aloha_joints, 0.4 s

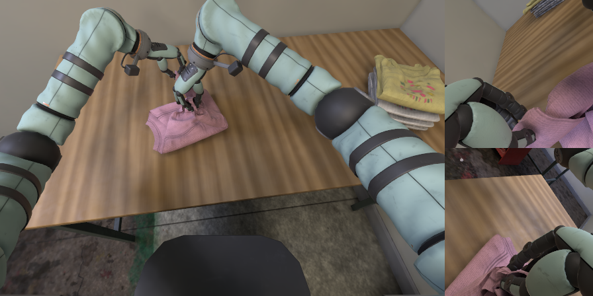R joints 78 14 -45 66 118 -106 -20, 498 76 130, 4 -10 -99, -40 91 -10, 0, tips 16 34 104, 20 46 105, 3 45 104. L joints 57 36 -22 80 95 -85 -2, 612 133 129, 7 -12 -99, -53 84 -14, 2, tips 14 -34 103, 20 -49 105, 4 -49 105. Torso joints 224. Base. Head 0 52. Camera 144 2 530, 49 0 -87, 0 -100 0
[0.990, 0.622, -0.390, 1.402, 1.663, -1.488, -0.035, 0.03, 0.014, -0.034, 0.103, 0.020, -0.049, 0.105, 0.004, -0.049, 0.105, 1.368, 0.240, -0.780, 1.154, 2.061, -1.854, -0.355, 0.00, 0.016, 0.034, 0.104, 0.020, 0.046, 0.105, 0.003, 0.045, 0.104, 0.224, 0.000, 0.000, 0.000, 0.000, 0.906]

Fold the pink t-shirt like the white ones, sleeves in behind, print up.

[0.990, 0.621, -0.390, 1.400, 1.664, -1.488, -0.036, 0.00, 0.016, -0.057, 0.092, 0.017, -0.033, 0.097, 0.004, -0.041, 0.100, 1.368, 0.239, -0.780, 1.152, 2.060, -1.854, -0.356, 0.00, 0.016, 0.059, 0.091, 0.016, 0.030, 0.097, 0.004, 0.038, 0.100, 0.224, 0.000, 0.000, 0.000, -0.002, 0.906]
